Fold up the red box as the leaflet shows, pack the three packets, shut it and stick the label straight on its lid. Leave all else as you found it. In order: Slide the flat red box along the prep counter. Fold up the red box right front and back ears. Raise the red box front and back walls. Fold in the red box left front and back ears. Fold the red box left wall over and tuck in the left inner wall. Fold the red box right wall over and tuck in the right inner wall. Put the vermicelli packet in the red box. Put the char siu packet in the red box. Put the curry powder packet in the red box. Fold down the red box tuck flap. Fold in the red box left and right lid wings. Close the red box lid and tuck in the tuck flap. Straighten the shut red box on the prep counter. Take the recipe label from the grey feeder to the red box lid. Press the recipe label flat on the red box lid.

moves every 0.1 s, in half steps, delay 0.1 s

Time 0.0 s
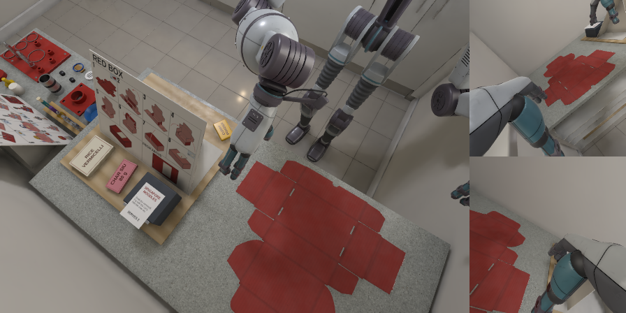C568 R510643310500600500433500426119t521486652i530630654m506630655e516637434 L647637293500600500567500574119t521513652i530370654m506370654e692672372

hold
Rt509505502i500504498m500501500
Rt546532501i502518492m500511498
Rt571569484i504529484m500528494
Rt562599459i506535476m500542485
Rt513606442i506531473m501544475
Rt479577454i504520481m501524483
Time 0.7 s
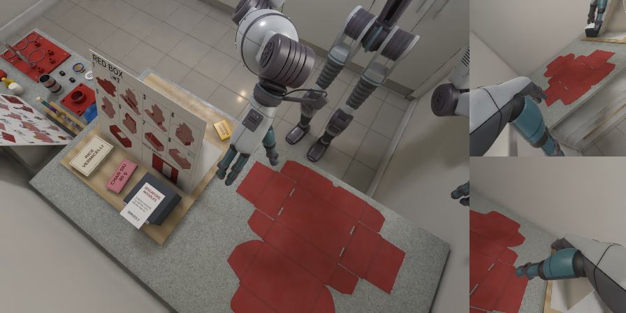C568 R510643310500600500433500426074t602570627i535661636m506667644e516637434 L647637293500600500567500574119t521513652i530370654m506370654e692672372

Rm501513489
Rt486511495i501505494m500506494
Rt493504499m500505495
R498512489498498503500
R495532472494494505500t500500499
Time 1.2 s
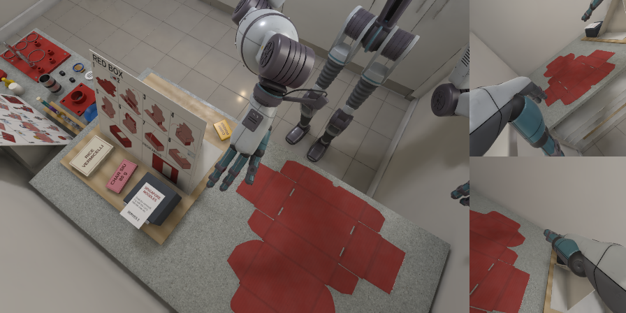C568 R510643310500600500433500426034t575627592i537675623m506689626e516637434 L647637293500600500567500574119t521513652i530370654m506370654e692672372

R493556454491490509500i500504495
R492572438488488511500t499500500
R491582430485486514500t498501500
R489586429482486515500
R486584429482486515500e521514495
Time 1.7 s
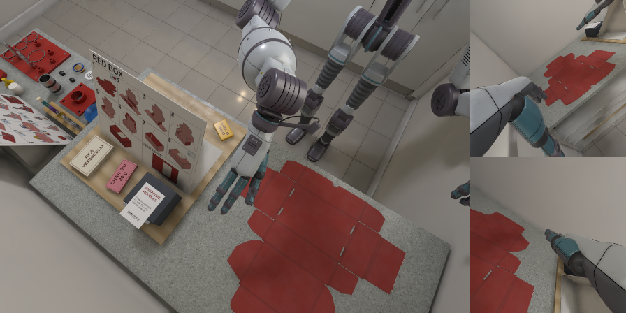C568 R507659296491599491441487420035t573628592i537677621m507690626e521641432 L647637293500600500567500574119t521513652i530370654m506370654e692672372

R489584429482486515500e520512489
R488584430482484515500
R488588430482484515500
R489586429482486515500
R489586429482486515500
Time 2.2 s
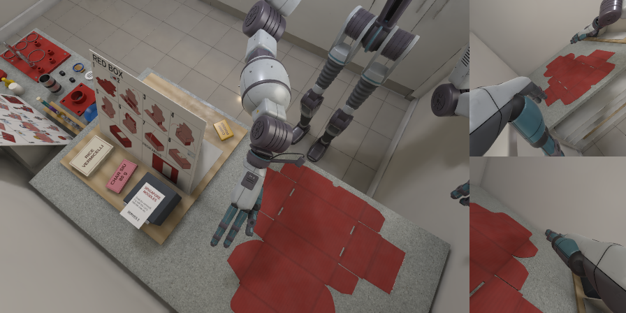C568 R504681276481595476455470416035t573628592i537677621m507690626e527643426 L646637293500600500567500574119t521513652i530370654m506370654e692672372

R492578435484486513500
R492564448485488511500
R494540467490492508500
R498520486
hold
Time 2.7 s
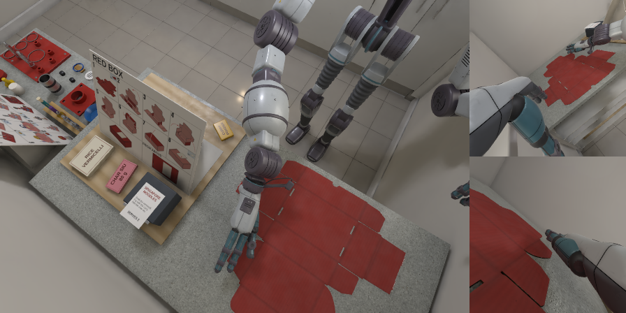C568 R501697263476590465466458416035t573628592i537677621m507690626e534643417 L647637293500600500567500574119t521513652i530370654m506370654e692672372

hold
hold
hold
hold
R498500499
hold
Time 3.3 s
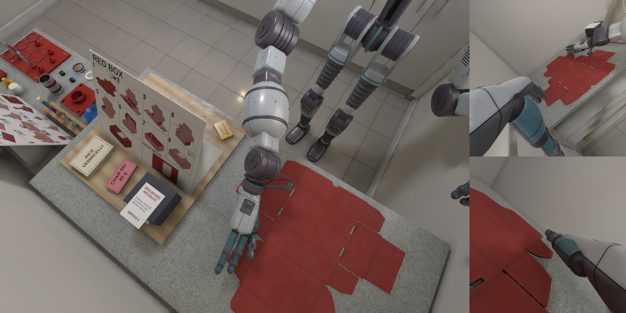C568 R501697263475590464466457416035t573628592i537677621m507690626e535643417 L647637293500600500567500574119t521513652i530370654m506370654e692672372

R498498499
hold
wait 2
Re514508500
Re530518499
Re539522496
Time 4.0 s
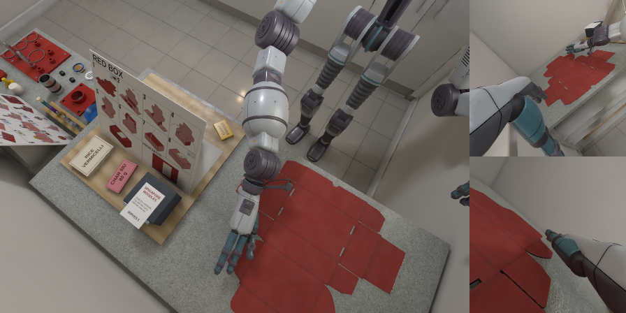C568 R501697262476590464466457416035t573628592i537677621m507690626e537644417 L646637293500600500567500574119t521513652i530370654m506370654e692672372

Re542522496
Re538520495
hold
R499502502
hold
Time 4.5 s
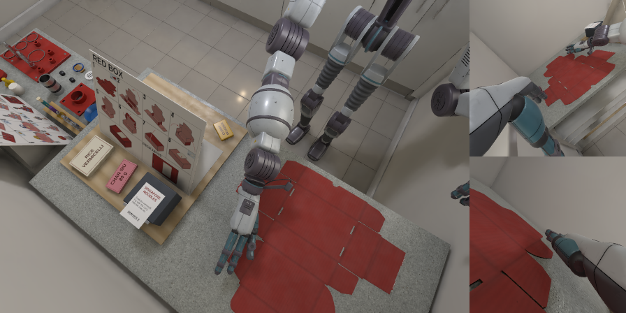C568 R501697263476590464466457416035t572628592i537677621m507690626e544648416 L647638293500600500567500574119t521513652i530370654m506370654e692672372

hold
hold
hold
B499498503
B497492509
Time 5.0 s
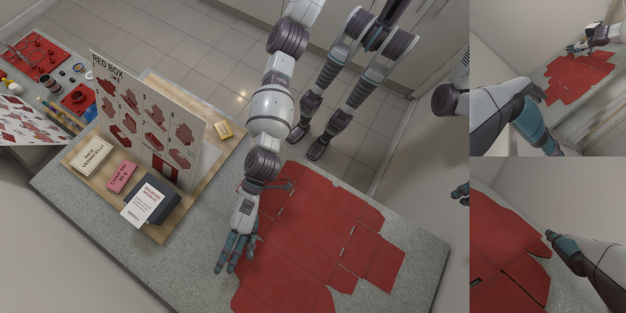C568 R501697263475590464466457416035t572628592i537677621m506690626e544648416 L647637293500600500567500574119t521513652i530370654m506370654e693672373

B494485517
B491479525
B489473532
B487468537
B486466540
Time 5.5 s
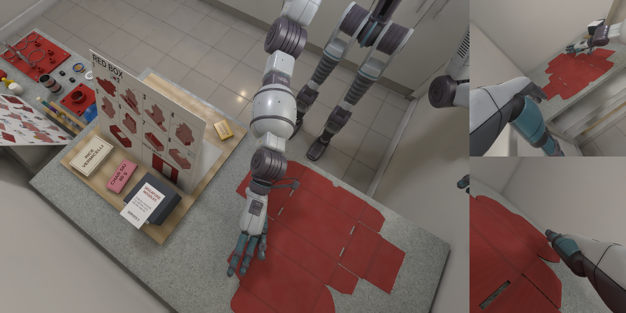C568 R512697262478590462473457414035t572628592i537677621m507690626e541648419 L654637304500600500561500579119t521513652i530370654m506370654e693672390

B485464542
B486464543
B486465542
B487467539
B488471534
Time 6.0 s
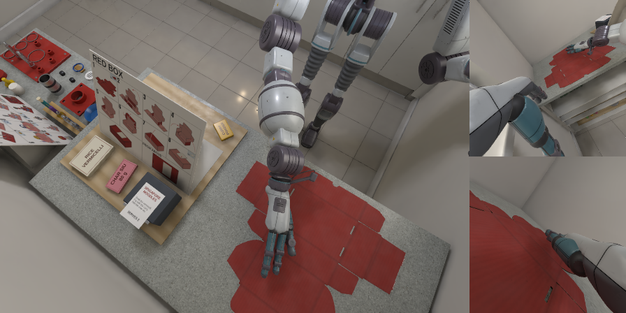C568 R531697263484590459487457411035t572628592i537677621m507690626e537648423 L666637327500600500548500588119t521513652i530370654m506370654e691672417

B490476529
B493482522
B495488514
B498495506
hold
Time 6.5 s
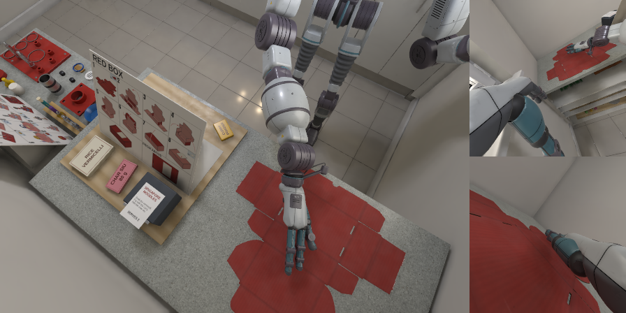C568 R542696265488590458494457410035t573628592i537677621m507690626e535648424 L670637340500600500541500591119t521513652i530370654m506370654e689672430

hold
hold
hold
hold
hold
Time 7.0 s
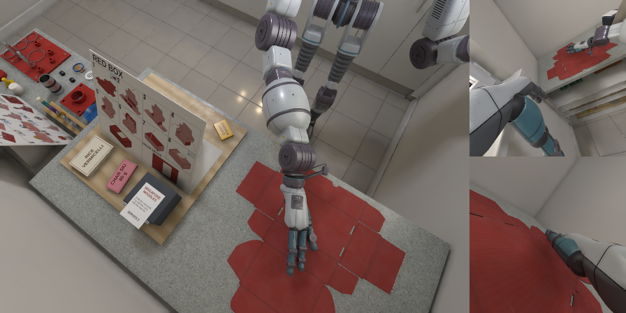C568 R542697265488590458494457410035t572628592i537677621m507690626e535648424 L671637340500600500541500591119t521513652i530370654m506370654e689672429

hold
hold
R498498503 L480504491500510500500e522494496
R494496505500502500500 L455506481500520500500e547484492
R494498505 L433510470500528500500e578470484
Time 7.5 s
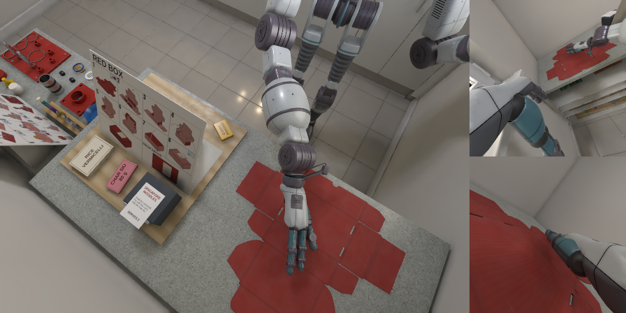C568 R542696265488590458494457410035t572628592i537677621m507690626e534648425 L668638339500600500545500589119t521514652i530370654m506370654e694670428

L420512464499534502500e597456470
L417516461500538503500e598448459
L414516462499538504500e553460449
L413512461498538503500e501478442
L410514461498538503500
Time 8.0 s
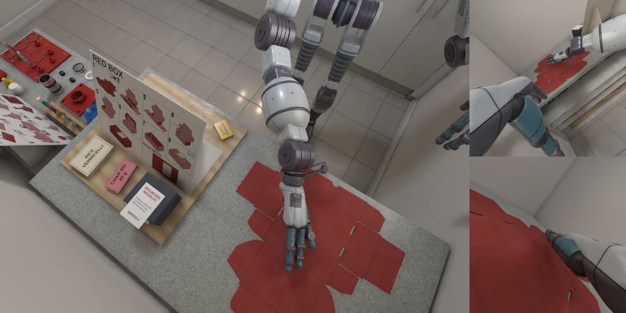C568 R541696265487590458494457410035t572628592i537677621m507690626e534648425 L647641329501600500570499571119t521514652i530370654m506370654e710660416

L410514461499538504500
L411512459499538504500
L414512459498538503500e453488438
L414512459498538503500e448488439
L412512462499538502500e443486438
